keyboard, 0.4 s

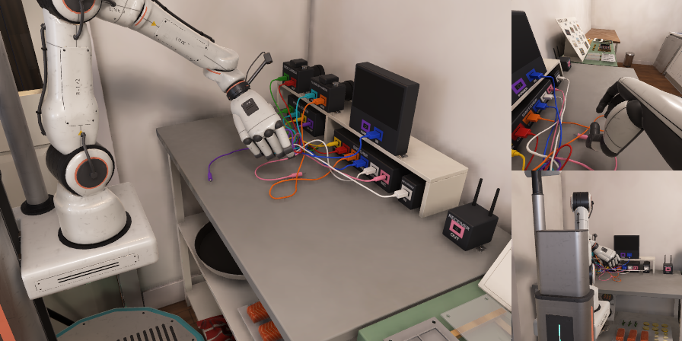R 83 551 1037, 50 86 12, 23 0 -97, 13, tips 24 42 155, 24 91 157, 9 61 106, -14 57 94, -31 55 85. Base. Camera 1504, 0 51 86, 100 1 0

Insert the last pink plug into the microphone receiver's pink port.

> a10 f57 w9 e1
